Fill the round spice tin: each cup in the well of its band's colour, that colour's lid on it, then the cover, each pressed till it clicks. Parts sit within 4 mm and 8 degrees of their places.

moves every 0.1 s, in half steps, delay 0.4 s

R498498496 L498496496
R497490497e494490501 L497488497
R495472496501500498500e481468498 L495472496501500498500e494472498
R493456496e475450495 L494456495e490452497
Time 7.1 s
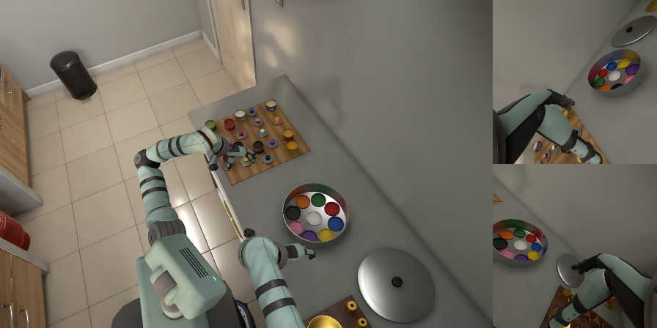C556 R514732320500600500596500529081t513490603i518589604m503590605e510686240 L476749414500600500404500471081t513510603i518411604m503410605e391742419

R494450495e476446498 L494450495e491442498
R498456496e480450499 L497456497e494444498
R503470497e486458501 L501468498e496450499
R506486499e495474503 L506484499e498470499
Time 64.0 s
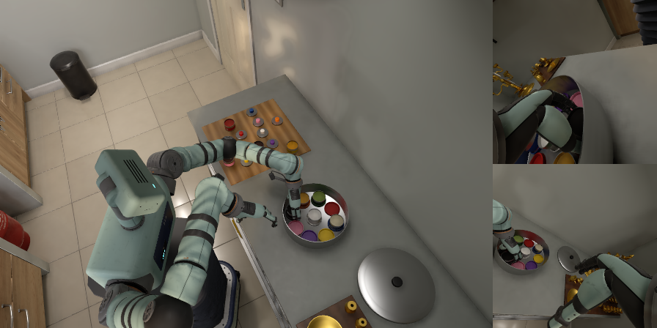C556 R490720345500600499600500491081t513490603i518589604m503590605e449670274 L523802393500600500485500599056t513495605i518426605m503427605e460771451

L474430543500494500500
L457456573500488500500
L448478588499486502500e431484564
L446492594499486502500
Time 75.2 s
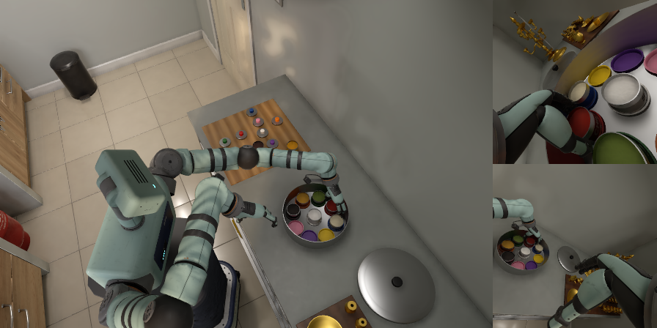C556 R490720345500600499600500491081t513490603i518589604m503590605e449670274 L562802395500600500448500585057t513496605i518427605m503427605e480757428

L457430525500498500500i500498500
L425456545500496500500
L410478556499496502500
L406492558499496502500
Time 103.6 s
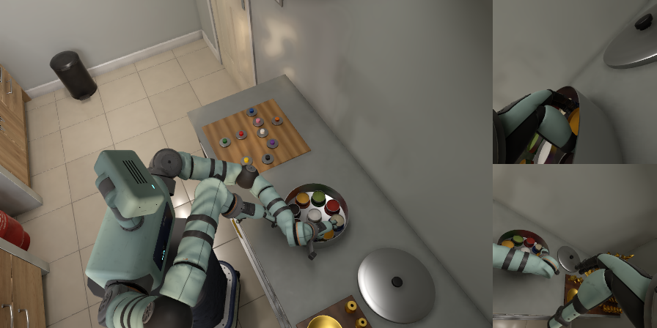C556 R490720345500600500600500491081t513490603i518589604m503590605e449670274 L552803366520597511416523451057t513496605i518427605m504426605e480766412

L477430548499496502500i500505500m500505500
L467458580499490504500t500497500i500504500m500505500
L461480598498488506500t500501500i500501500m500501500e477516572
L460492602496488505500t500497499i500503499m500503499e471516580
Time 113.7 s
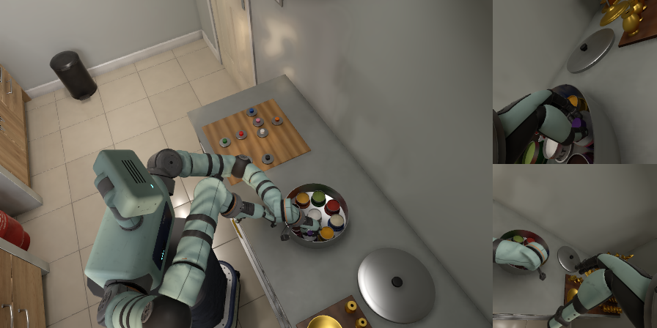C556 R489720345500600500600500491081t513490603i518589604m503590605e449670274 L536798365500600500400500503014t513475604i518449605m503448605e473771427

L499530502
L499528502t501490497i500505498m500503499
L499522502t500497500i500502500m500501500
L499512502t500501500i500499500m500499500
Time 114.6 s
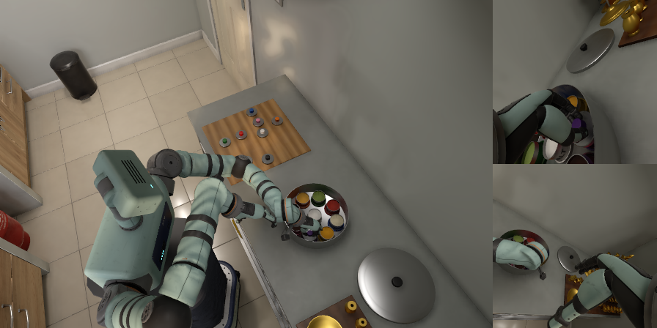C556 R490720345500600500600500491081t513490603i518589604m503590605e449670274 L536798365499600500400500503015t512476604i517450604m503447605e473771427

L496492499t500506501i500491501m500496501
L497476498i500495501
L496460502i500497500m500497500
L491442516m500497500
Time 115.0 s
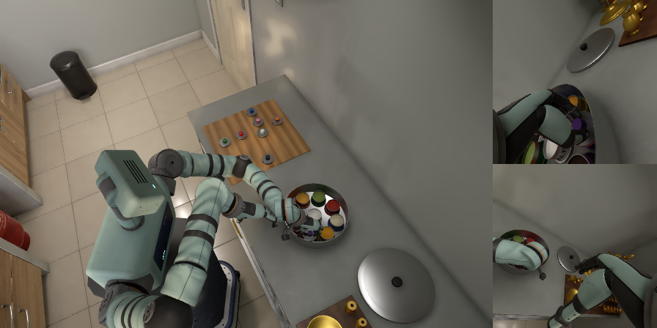C556 R490720345500600500600500491081t513490603i518589604m503590605e449670274 L536798365500600500400500502027t513481604i517441605m503441605e473771427

L482432534500498500500t500501500
L468450561500498500500
L456474584500496500500m500499500
L452490593
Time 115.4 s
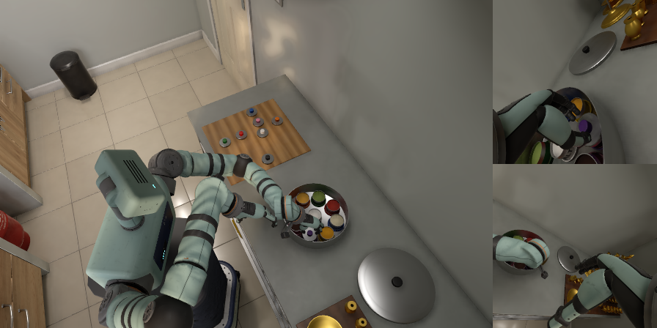C556 R490720345500600500600500491081t513490603i518589604m503590605e449670274 L535788368500600500400500502033t513484605i518437605m503438605e475769429

L453498595502496501500
L453498595
L452498593502496501500
L452500593
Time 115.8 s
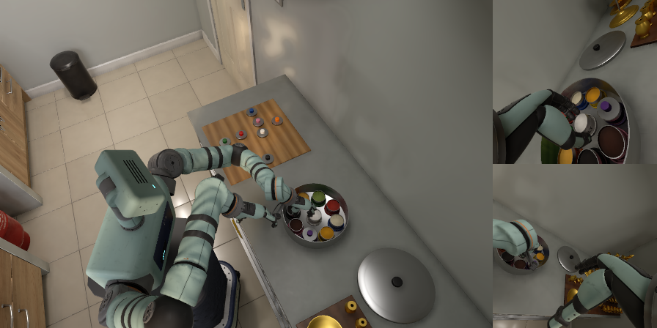C556 R490720345500600500600500491081t513490603i518589604m503590605e449670274 L527783383501600499400501500034t513484605i518437605m503437605e468767444

L452500593500496503500
L450498595e412478567
L450498595500496500500e405480559
L452500593e400482549
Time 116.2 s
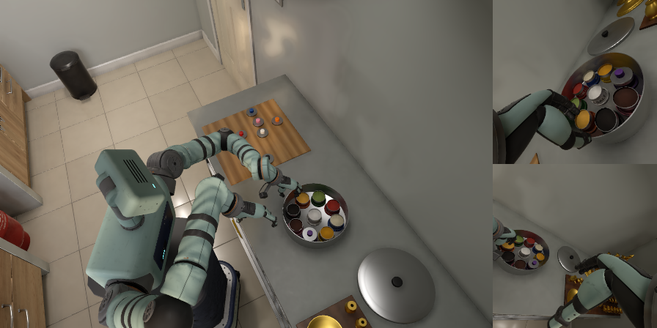C556 R490720345500600500600500491081t513490603i518589604m503590605e449670274 L516783404501600500400501498035t513484605i518437605m503437605e453764462

L454500593502496501500e403482538
L453498595e401490527
L450498595502496501500e403506514
L450498595e409516503
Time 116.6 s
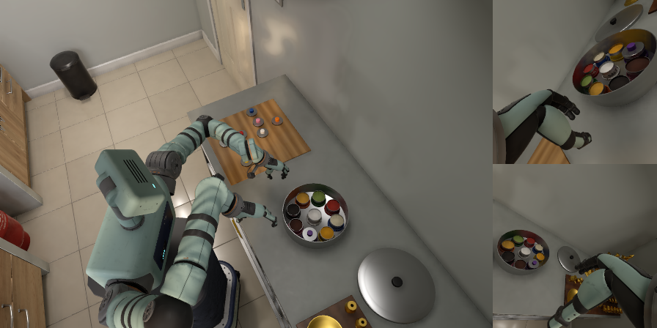C556 R490720345500600500600500491081t513490603i518589604m503590605e449670274 L506783425501600499400500495035t513484605i518437605m503437605e431759475

L453500595502496501500e414520496
L453500595e424520489
L452502596503496500500e429520485
L450506595503494500500e436520483
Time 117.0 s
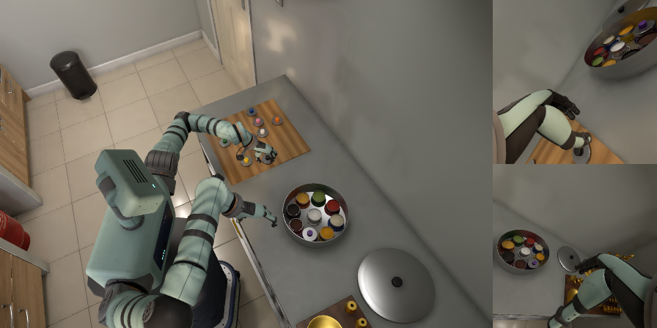C556 R490720345500600500600500491081t513490603i518589604m503590605e449670274 L494783449500600499400500493035t513484605i518437605m503437605e409760479

L452512593e447520481
L453518592502496501500e457518481
L453524592502496501500e465522480
L455528589502496501500e473522480
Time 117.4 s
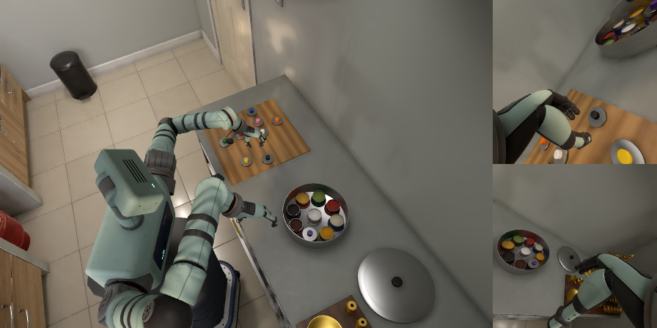C556 R490720345500600500600500491081t513490603i518589604m503590605e449670274 L485784467501600499400501490035t513484605i518437605m503437605e393765476

L457530583502496501500e480520483
L466526564
L475518544
L486508522500498500500
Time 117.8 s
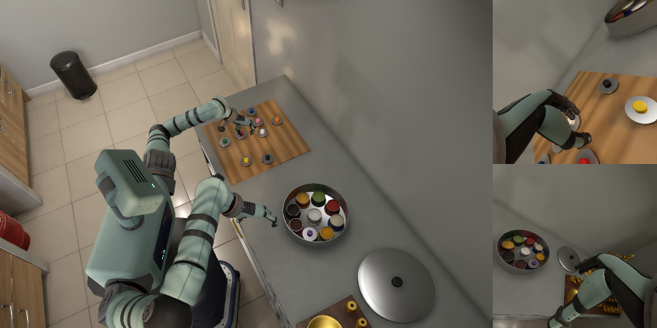C556 R490720345500600500600500491081t513490603i518589604m503590605e449670274 L475789487500600500401500488035t513484605i518437605m503437605e385769471

L494500505
hold
hold
hold
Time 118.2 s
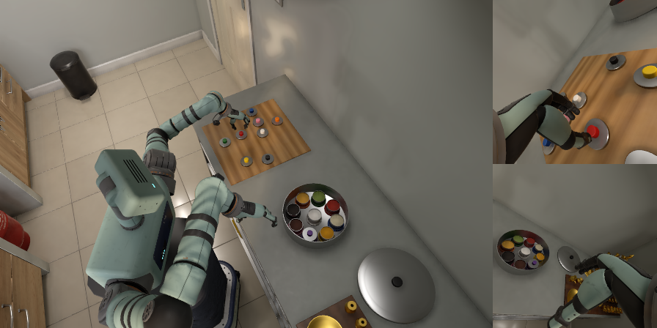C556 R490720345500600499600500491081t513490603i518589604m503590605e449670274 L470794498500600499401500487035t513484605i518437605m503437605e383771469

hold
L498514499
L500532497t500497500i500502500m500503500
L500540497i500501500m500501500
L497540498t500493499i500504500m500502500
L498526499t500496500i500504500m500504500
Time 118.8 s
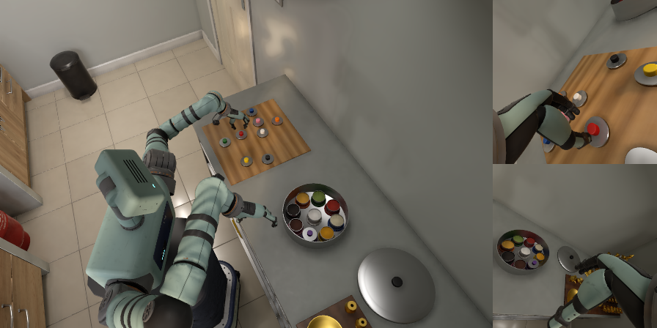C556 R490720345500600499600500491081t513490603i518589604m503590605e449670274 L470795498500600499401500487035t513484605i518437605m503437605e383772469

L498512499t500496500i500505500m500505500
L497502498t500497500i500505500m500505500
L497498498t500496500i500504500m500505500
Li500505500m500505500
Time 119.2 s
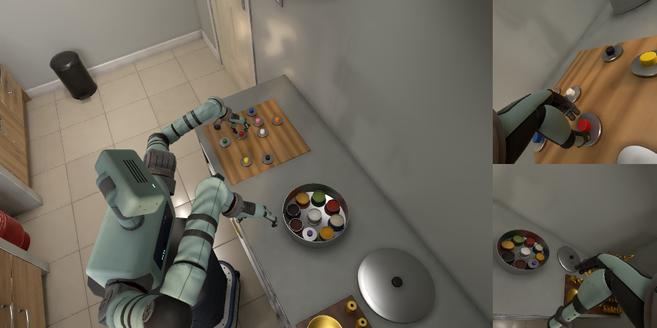C556 R490720345500600499600500491081t513490603i518589604m503590605e449670274 L470804498500600499401500487026t513479604i517440605m503440605e383777466

Lt500497500i500505500m500505500
Lt500501500i500505500m500501500
Lt500497499i500501499m500501499
Lt501490498i500503499m500502499
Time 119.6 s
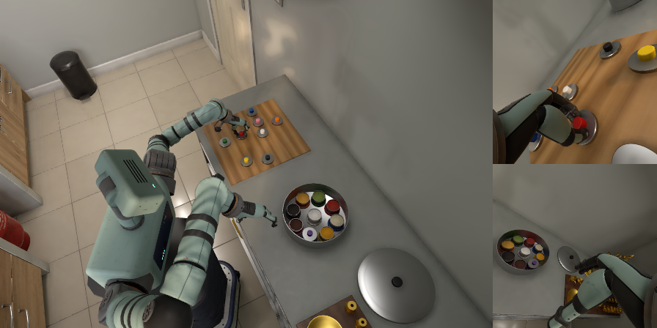C556 R490720345500600499600500491081t513490603i518589604m503590605e449670274 L470805498500600499401500487017t513476604i517445605m503446605e383777465

Lt501488497i500504498m500503499
Lt501490497
Li500506498m500504498
hold
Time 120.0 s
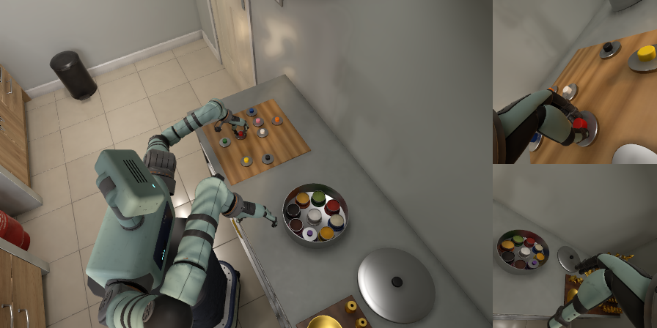C556 R490720345500600499600500491081t513490603i518589604m503590605e449670274 L470805498500600499401500487016t513476605i518447605m503447605e383777465

Lt500491498
L498494499
L498478499
L500456497e502484511
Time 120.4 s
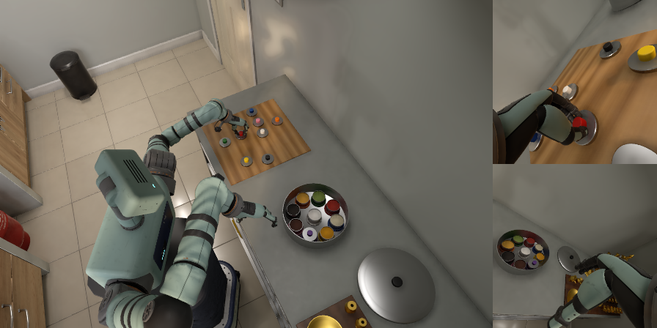C556 R490720345500600499600500491081t513490603i518589604m503590605e449670274 L470805498500600499401500487014t513474604i518447605m503447605e383777465

L504430491e503468522
L514414481500502500500e508452533
L532420459500506500500e522454534
L549438439500508500500
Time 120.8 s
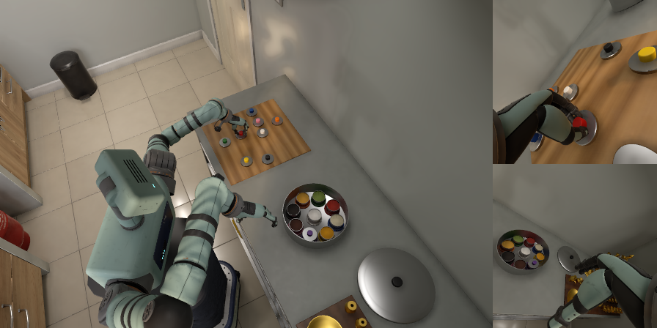C556 R490720345500600499600500491081t513490603i518589604m503590605e449670274 L470801498500600499401500487014t513474604i518447605m503447605e383775467

L561464426500510500500t500489497i499507498m501504499
L566484420500510500500t501488496m501505499
L570492417501510498500t501487496i499508498
L568496416500512497500e569494511
